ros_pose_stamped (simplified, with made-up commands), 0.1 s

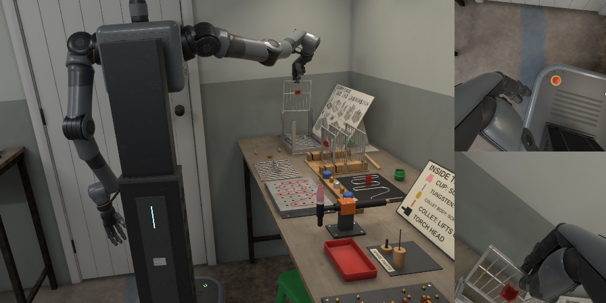R 581 -646 1148, -2 8 -100, 98 21 0, 0, tips 17 36 123, 24 53 124, 6 52 125, -14 42 57. L 70 200 611, -40 -65 -65, -47 -47 75, 96, tips 17 13 122, 29 -106 123, 6 -107 125, -18 -107 121. Base. Camera -1341 -319 1440, 95 3 -32, 1 -100 -7
right_pose: {position: {x: 0.5807, y: -0.6455, z: 1.1476}, orientation: {x: -0.626, y: -0.779, z: -0.026, w: 0.031}}
right_gripper: {position: 0.0000}
right_thumb: {thumb_x: 0.0168, thumb_y: 0.0361, thumb_z: 0.1230}
right_index: {index_x: 0.0240, index_y: 0.0531, index_z: 0.1245}
right_middle: {middle_x: 0.0056, middle_y: 0.0518, middle_z: 0.1246}
right_ring: {ring_x: -0.0135, ring_y: 0.0425, ring_z: 0.0567}
left_pose: {position: {x: 0.0699, y: 0.1997, z: 0.6111}, orientation: {x: 0.854, y: -0.313, z: -0.083, w: 0.408}}
left_gripper: {position: 0.0960}
left_thumb: {thumb_x: 0.0169, thumb_y: 0.0127, thumb_z: 0.1219}
left_index: {index_x: 0.0291, index_y: -0.1061, index_z: 0.1235}
left_middle: {middle_x: 0.0056, middle_y: -0.1070, middle_z: 0.1246}
left_ring: {ring_x: -0.0180, ring_y: -0.1070, ring_z: 0.1210}
base: {forward: 0.0000, left: 0.0000, turn_left: 0.000}

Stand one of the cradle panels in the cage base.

right_pose: {position: {x: 0.5807, y: -0.6442, z: 1.1439}, orientation: {x: -0.626, y: -0.779, z: -0.024, w: 0.030}}
right_thumb: {thumb_x: 0.0208, thumb_y: 0.0646, thumb_z: 0.1101}
right_index: {index_x: 0.0230, index_y: 0.0389, index_z: 0.1181}
right_middle: {middle_x: 0.0056, middle_y: 0.0367, middle_z: 0.1165}
right_ring: {ring_x: -0.0133, ring_y: 0.0417, ring_z: 0.0573}
left_pose: {position: {x: 0.0699, y: 0.1999, z: 0.6112}, orientation: {x: 0.853, y: -0.313, z: -0.083, w: 0.409}}
left_middle: {middle_x: 0.0056, middle_y: -0.1069, middle_z: 0.1246}
base: {forward: -0.0001, left: 0.0000, turn_left: 0.000}
